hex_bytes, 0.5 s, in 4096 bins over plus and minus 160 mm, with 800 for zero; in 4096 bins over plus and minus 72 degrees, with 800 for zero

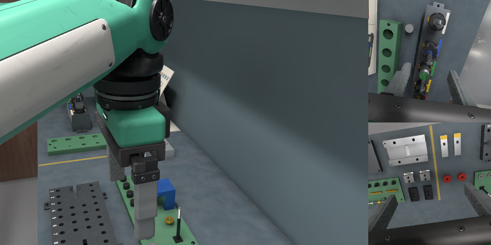R -54 234 331, 0 100 0, -42 0 91, 110. L -438 297 1348, 1 100 0, -91 1 -42, 60. Base. Camera 568, 2 38 93, 100 -6 0

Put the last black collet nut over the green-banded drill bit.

800800800800800800000CC06879638007F95FB73D800800800
